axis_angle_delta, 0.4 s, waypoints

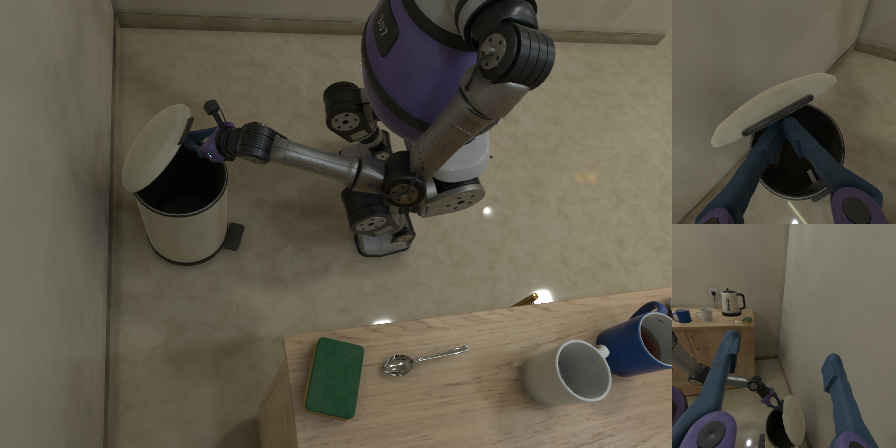R 475 -177 1130, 27 96 -7, 95 -28 -17, 100. L 586 90 524, 65 -49 -58, -60 -80 0, 0. Camera 560 788 1492, -25 -41 -87, -96 17 20

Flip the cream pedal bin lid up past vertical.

right position: 0.0 0.0 0.0
left position: 7.2 -2.7 4.8; rotation: 0.00 -0.07 1.00 5.6
